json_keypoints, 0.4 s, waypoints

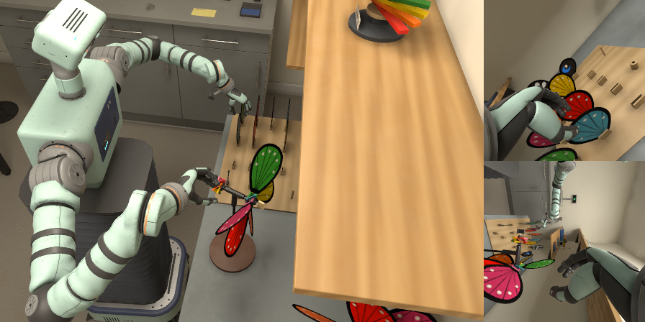R 415 -283 1281, 70 22 -67, -8 97 23, 26, tips 13 20 104, 20 59 106, 5 58 105. L 450 356 944, 1 0 -100, -100 9 -1, 26, tips 13 -20 104, 20 -59 105, 5 -59 105. Base. Camera 480 -810 1994, -1 66 -75, 100 5 3
{"right": {"points": [331.0, -309.6, 1362.3, 417.4, -305.1, 1276.1, 413.6, -261.0, 1286.7], "thumb": [12.7, 20.3, 104.3], "index": [19.9, 58.5, 105.5], "middle": [5.4, 58.3, 104.8]}, "left": {"points": [449.0, 355.9, 1064.0, 427.2, 357.9, 943.8, 473.3, 353.7, 944.3], "thumb": [12.7, -20.0, 104.1], "index": [20.2, -59.0, 105.1], "middle": [5.0, -58.7, 104.9]}, "base": [0.0, 0.0, 0.000]}

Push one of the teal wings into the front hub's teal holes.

{"right": {"points": [330.9, -309.8, 1362.2, 417.3, -305.2, 1276.0, 413.6, -261.0, 1286.6], "thumb": [12.8, 20.1, 104.3], "index": [19.9, 58.2, 105.1], "middle": [5.3, 58.5, 104.9]}, "left": {"points": [448.7, 356.4, 1003.8, 431.6, 357.9, 883.6, 468.1, 354.6, 884.0], "thumb": [12.7, -24.0, 104.1], "index": [20.2, -52.7, 105.2], "middle": [5.0, -53.0, 105.0]}}
